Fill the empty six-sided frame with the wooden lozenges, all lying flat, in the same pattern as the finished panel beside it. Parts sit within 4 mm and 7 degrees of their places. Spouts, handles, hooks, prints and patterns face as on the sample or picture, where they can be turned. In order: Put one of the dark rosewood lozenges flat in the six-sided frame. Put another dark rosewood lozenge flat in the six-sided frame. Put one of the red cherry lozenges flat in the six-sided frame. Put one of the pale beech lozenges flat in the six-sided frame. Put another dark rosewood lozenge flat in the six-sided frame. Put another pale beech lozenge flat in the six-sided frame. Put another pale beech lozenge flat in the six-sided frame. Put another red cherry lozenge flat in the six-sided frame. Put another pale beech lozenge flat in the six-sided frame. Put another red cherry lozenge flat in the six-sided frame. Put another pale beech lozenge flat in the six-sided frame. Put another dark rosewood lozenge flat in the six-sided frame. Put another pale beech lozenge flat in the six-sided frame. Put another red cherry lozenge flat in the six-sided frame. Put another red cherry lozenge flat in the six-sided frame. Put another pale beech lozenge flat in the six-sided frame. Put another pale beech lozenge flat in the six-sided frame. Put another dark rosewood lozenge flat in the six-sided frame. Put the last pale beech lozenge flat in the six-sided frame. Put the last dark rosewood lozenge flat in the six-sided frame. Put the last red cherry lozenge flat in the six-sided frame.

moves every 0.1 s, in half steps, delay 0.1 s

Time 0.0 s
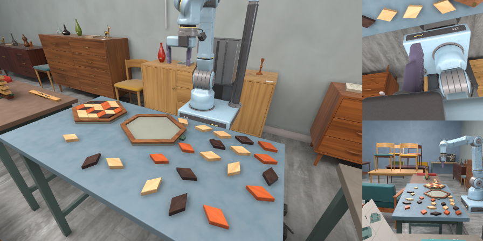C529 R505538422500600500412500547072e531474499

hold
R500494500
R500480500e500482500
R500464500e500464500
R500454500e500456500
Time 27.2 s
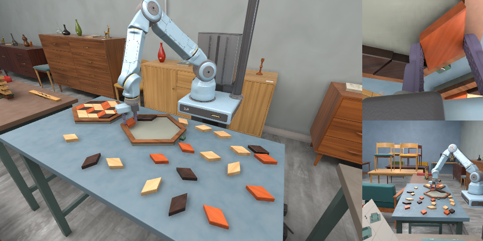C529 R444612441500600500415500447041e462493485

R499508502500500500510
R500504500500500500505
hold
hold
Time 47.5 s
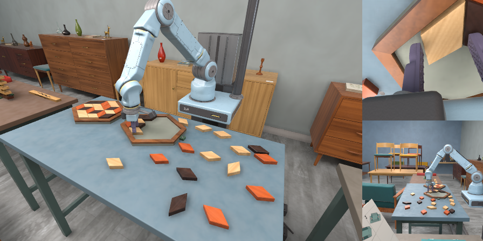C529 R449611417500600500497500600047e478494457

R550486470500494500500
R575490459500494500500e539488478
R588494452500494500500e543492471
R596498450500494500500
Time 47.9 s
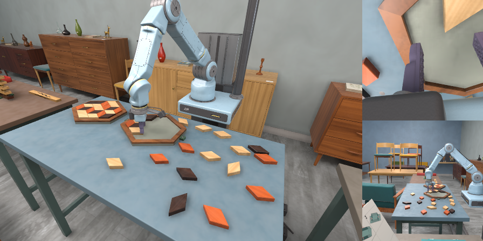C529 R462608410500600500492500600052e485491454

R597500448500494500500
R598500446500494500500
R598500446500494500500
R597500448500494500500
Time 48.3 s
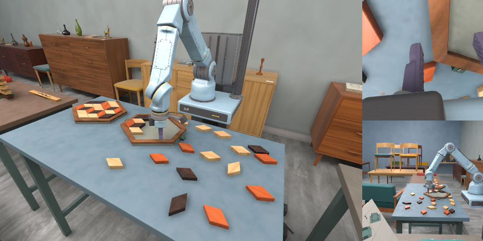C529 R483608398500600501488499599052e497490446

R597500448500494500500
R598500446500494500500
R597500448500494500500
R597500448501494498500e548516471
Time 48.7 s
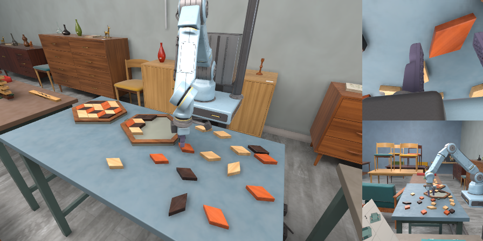C529 R505608387499600501483499599052e511492438

R597500448501494498500
R594500449498494499500
R597502448498492499500
R597502448500492500500
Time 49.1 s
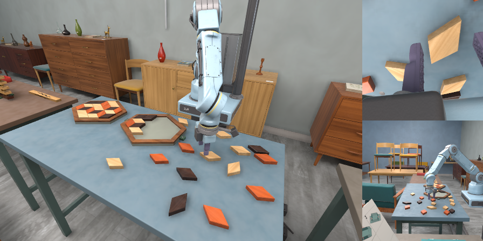C529 R526608375500600501479499598052e522496432

R593506450500494500500
R581510455500494500500
R565514465500494500500
R545514477498496499500
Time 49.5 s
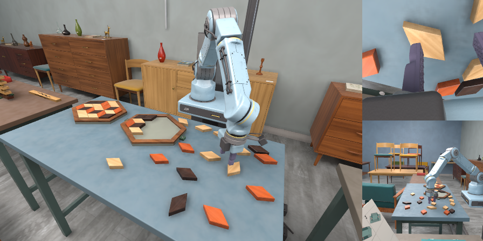C529 R546609365500600501474499596052e535503425

R526514487498496499500
R511510492
hold
hold
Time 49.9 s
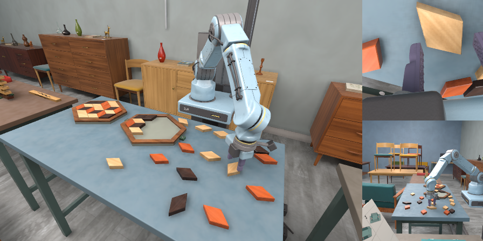C529 R551612362500600501471499596052e539507423

hold
R499516502
R499528502500500500460
R500522500500500500460
R500506500500500500460
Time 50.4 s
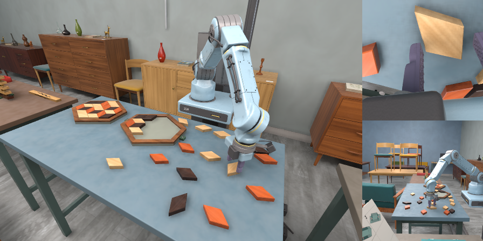C529 R551615362500600501471499596051e539509422

R500498500500500500460
R498500499500500500490
R500500500500500500490
R500496500500498500490
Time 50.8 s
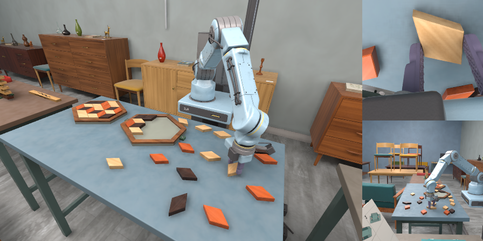C529 R551616362500600501471499596042e539509421

R499476502500494500500
R495458504500488500500
R483456518500478500500
R467464532500468500500e462460527
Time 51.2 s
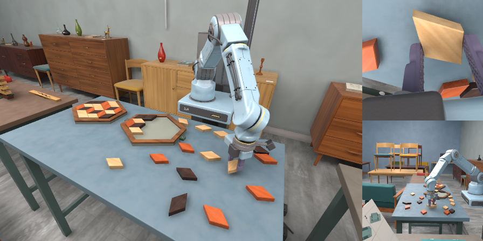C529 R550611363500600500467500594041e538506423

R451476548500464500500e449458531
R440488561500464500500
R434496567500462500500
R433498568500462500500
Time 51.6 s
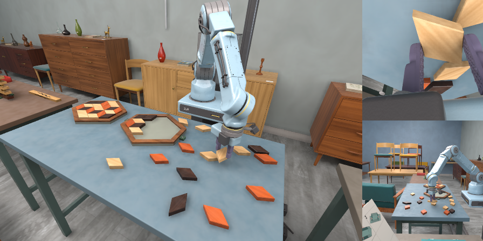C529 R540606372500600500444500583041e528497430

R433500568502464501500
R434500567502464501500
R432500566500464500500
R432500566500464500500
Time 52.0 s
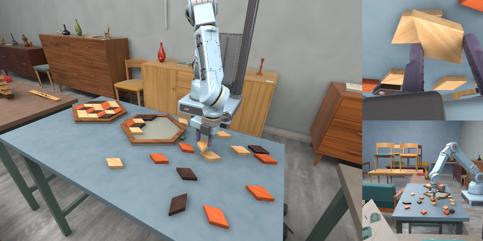C529 R525605388500600501422500563041e517490438

R434500567500464500500
R434500567500464500500
R433500568502464501500
R433500568502464501500e446486548
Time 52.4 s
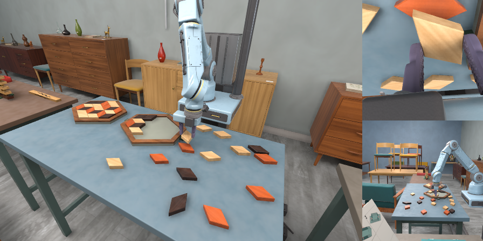C529 R511605402500600500408500539041e506485447

R434500567500464500500
R431500567500464500500
R431500567500464500500
R433500568500464500500
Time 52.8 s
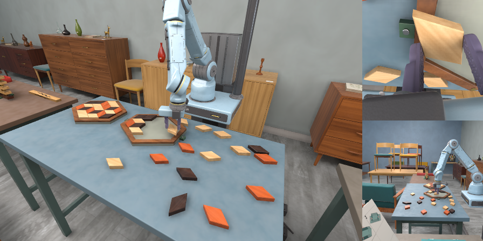C529 R496605417500600500401500512041e494483458

R433498568500464500500
R434500567500464500500
R435502565500464500500
R435502565500464500500
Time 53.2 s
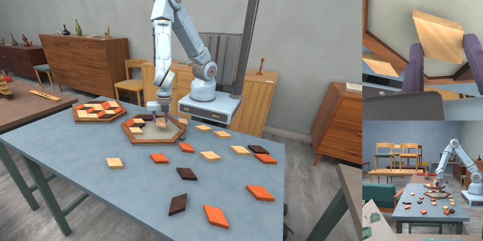C529 R481605432501600500401501484041e484481470

R444504556499464502500
R455508544499464502500
R469510531502470501500
R481508519502478501500
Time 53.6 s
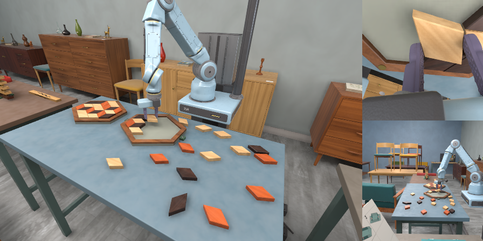C529 R469606445500600500410500457041e476482482

R492504507500486500500
hold
hold
hold
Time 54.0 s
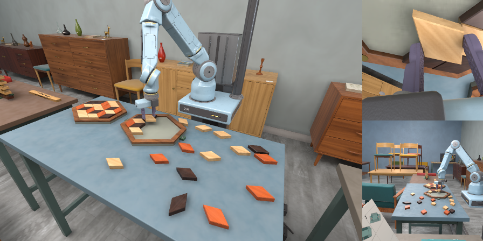C529 R466607447500600500415500447041e474483484

R500510500
R499520502
R496522503
R494516506500500500510
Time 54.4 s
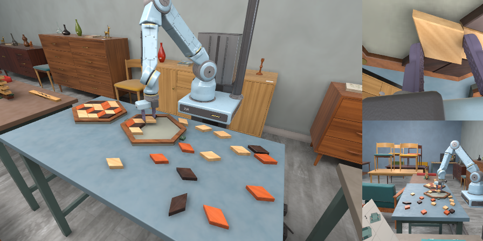C529 R466610447500600500415500447041e473484482

R495508504500500500505
hold
R500500500
hold
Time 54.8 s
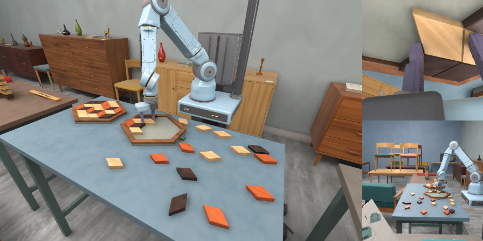C529 R465612448500600500415500447047e472486481

hold
R504492502500496500500
R509482500500490500505
R522480485500480500500e509490505
R536486463500472500500e512496486
